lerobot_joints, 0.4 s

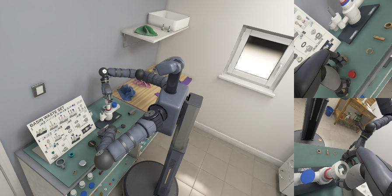R joints 81 19 -75 67 114 -98 -88, 525 -50 240, 1 0 -100, -76 65 -1, 46, tips 15 17 124, 23 78 126, 6 78 125, -10 42 56, -22 41 51. L joints 61 67 -97 131 26 -47 56, 397 190 73, 0 0 -100, -87 50 0, 39, tips 15 -20 124, 24 -74 125, 6 -74 126, -10 -40 66, -21 -39 59. Torso joints 725. Base. Camera -96 983 1131, 23 -79 -57, -92 -37 14
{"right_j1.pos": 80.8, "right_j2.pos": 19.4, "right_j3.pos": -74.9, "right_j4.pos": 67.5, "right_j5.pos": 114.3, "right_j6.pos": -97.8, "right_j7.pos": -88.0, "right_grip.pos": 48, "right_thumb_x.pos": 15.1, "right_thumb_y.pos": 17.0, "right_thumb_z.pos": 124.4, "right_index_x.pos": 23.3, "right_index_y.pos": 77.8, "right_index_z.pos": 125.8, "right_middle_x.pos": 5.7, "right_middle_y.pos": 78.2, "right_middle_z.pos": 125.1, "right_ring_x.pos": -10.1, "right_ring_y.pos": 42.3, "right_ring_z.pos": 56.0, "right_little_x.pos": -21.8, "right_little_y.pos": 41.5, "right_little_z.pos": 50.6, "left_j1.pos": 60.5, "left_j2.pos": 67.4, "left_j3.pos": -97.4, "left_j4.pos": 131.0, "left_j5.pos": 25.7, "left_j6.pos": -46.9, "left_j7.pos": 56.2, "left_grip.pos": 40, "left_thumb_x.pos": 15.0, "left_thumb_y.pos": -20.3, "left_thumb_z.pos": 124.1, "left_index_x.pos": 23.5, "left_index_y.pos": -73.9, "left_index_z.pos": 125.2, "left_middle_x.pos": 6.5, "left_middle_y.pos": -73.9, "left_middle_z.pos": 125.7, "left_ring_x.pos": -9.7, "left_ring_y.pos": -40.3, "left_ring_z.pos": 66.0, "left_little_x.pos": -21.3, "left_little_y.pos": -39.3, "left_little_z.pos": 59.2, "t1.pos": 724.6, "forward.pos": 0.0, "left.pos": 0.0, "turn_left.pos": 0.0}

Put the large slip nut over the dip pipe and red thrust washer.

{"right_j1.pos": 80.3, "right_j2.pos": 18.7, "right_j3.pos": -75.1, "right_j4.pos": 66.8, "right_j5.pos": 113.9, "right_j6.pos": -97.9, "right_j7.pos": -89.1, "right_grip.pos": 33, "right_thumb_x.pos": 16.3, "right_thumb_y.pos": 34.6, "right_thumb_z.pos": 121.5, "right_index_x.pos": 22.5, "right_index_y.pos": 67.6, "right_index_z.pos": 124.6, "right_middle_x.pos": 5.5, "right_middle_y.pos": 69.3, "right_middle_z.pos": 122.9, "right_ring_x.pos": -10.6, "right_ring_y.pos": 41.8, "right_ring_z.pos": 56.6, "right_little_x.pos": -21.4, "right_little_y.pos": 41.5, "right_little_z.pos": 50.6, "left_j1.pos": 60.5, "left_j2.pos": 67.5, "left_j3.pos": -97.4, "left_j4.pos": 131.0, "left_j5.pos": 25.7, "left_j6.pos": -46.8, "left_j7.pos": 56.1, "left_grip.pos": 41, "left_thumb_x.pos": 15.1, "left_thumb_y.pos": -20.3, "left_thumb_z.pos": 123.9, "left_index_x.pos": 24.2, "left_index_y.pos": -73.4, "left_index_z.pos": 124.9, "left_middle_x.pos": 6.5, "left_middle_y.pos": -74.0, "left_middle_z.pos": 125.7, "left_ring_x.pos": -9.8, "left_ring_y.pos": -40.4, "left_ring_z.pos": 66.0, "left_little_x.pos": -21.1, "left_little_y.pos": -39.3, "left_little_z.pos": 59.3, "t1.pos": 724.6, "forward.pos": 0.0, "left.pos": 0.0, "turn_left.pos": 0.0}
